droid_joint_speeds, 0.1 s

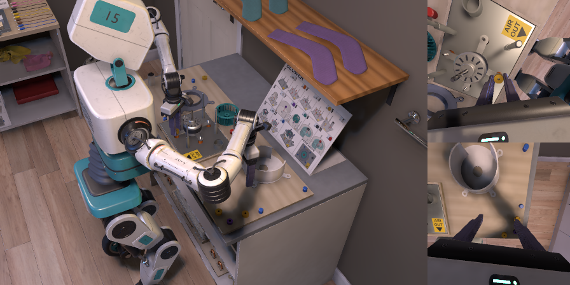R joints 119 72 -115 119 -81 89 -128, 380 -330 946, 0 0 -100, -11 -99 0, 91. L joints 109 25 -116 131 -87 66 -135, 292 83 864, 0 0 -100, -83 -55 0, 26. Torso joints 334. Base. Camera -227 -1247 2142, 34 64 -69, 89 -46 0

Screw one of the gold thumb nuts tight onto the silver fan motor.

[0.01, 0.01, 0.00, 0.00, 0.00, 0.01, -0.01, 0.29, 0.09, -0.08, -0.07, -0.06, 0.13, -0.06, -1.76, 1.00, -0.003, 0.000, 0.000, 0.00]
